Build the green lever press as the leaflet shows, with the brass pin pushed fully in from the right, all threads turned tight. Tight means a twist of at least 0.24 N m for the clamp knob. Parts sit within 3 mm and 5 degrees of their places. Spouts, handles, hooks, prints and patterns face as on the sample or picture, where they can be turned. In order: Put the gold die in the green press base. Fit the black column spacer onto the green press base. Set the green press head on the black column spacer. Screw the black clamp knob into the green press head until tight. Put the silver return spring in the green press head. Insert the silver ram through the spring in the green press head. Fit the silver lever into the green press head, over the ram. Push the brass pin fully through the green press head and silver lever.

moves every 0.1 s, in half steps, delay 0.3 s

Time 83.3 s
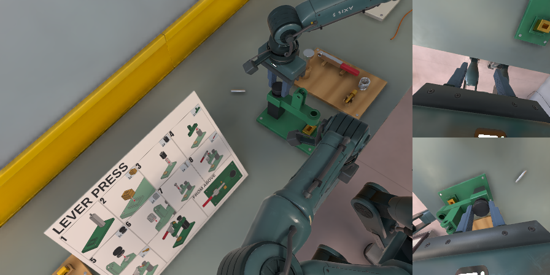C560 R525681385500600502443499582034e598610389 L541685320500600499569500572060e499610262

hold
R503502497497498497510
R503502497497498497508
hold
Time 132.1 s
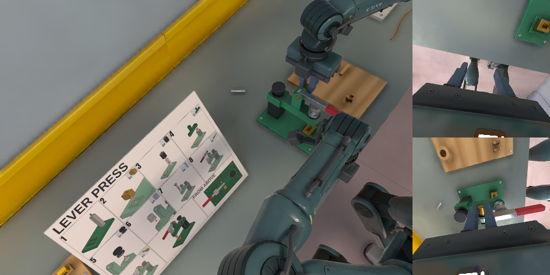C560 R541674378501600502572501431014e609627406 L541685320500600499569500572060e499610262

hold
R489502488
R484502485
R482502480
R479502478
R478502477
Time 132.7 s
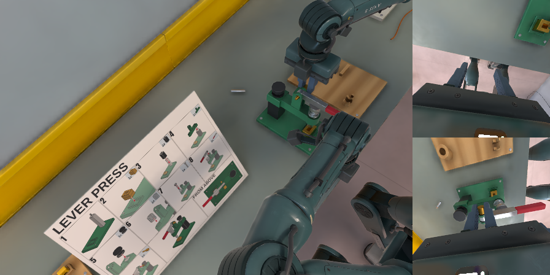C560 R540674378501600502572501431014e608627406 L541685320500600499569500572060e499610262

hold
hold
R484502485
R489502488
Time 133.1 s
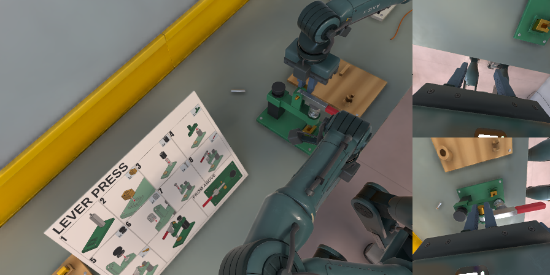C560 R540674378502600503572501430014e607626405 L542685321500600499569501572060e499610262

R495502493
R498502499e513496506
R500502500
hold
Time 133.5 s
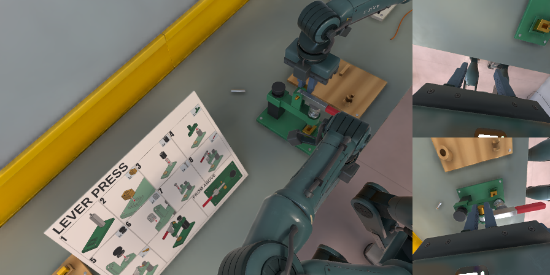C560 R540674378502600503572501430014e608627405 L541685320500600499569500572060e499610262

hold
R498502499500498500514
hold
R500500500500500500500
